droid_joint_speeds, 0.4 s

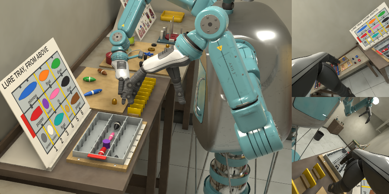R joints 121 41 -146 111 -2 24 71, 406 -122 82, 0 20 -98, -8 98 20, 47, tips 15 4 124, 15 90 125, 6 43 74. L joints -4 77 75 119 94 -114 18, 307 475 389, 0 0 -100, -100 0 0, 96, tips 15 12 123, 21 -106 124, 4 -106 125. Torso joints 262. Base. Camera 352 1483 900, -2 -89 -45, -100 -1 5

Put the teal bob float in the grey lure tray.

[0.10, 0.53, 0.03, -0.18, -0.98, 0.69, 0.40, 0.51, 0.000, 0.000, 0.000, 0.000, 0.000, 0.000, 0.000, 0.000, 0.000, 0.01, 0.01, 0.02, -0.01, 0.01, -0.01, 0.00, 0.00, 0.000, 0.000, 0.000, 0.000, 0.000, 0.000, 0.000, 0.000, 0.000, -0.005, 0.000, 0.000, 0.000]
